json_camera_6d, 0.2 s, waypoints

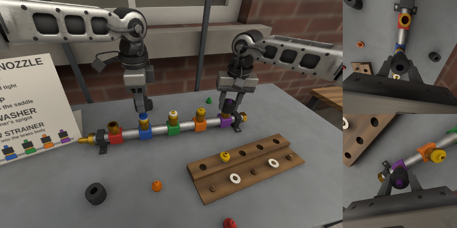R 202 -28 534, 0 76 65, -99 -7 9, 40. L -91 -31 456, 0 76 65, -11 -64 76, 40. Base. Camera 1249, 0 -76 -65
{"right": {"position": [0.202, -0.028, 0.534], "rotation": [-0.115, 0.647, -0.754, -0.993, -0.073, 0.089], "gripper": 0.040}, "left": {"position": [-0.091, -0.031, 0.456], "rotation": [-0.994, 0.071, -0.088, -0.113, -0.644, 0.757], "gripper": 0.040}, "base": [0.000, 0.000, 0.000]}

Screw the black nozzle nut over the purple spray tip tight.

{"right": {"position": [0.199, -0.026, 0.535], "rotation": [-0.575, 0.531, -0.623, -0.818, -0.378, 0.433], "gripper": 0.035}, "left": {"position": [-0.091, -0.016, 0.469], "rotation": [-0.988, 0.099, -0.118, -0.154, -0.640, 0.753], "gripper": 0.034}, "base": [-0.001, 0.000, 0.000]}
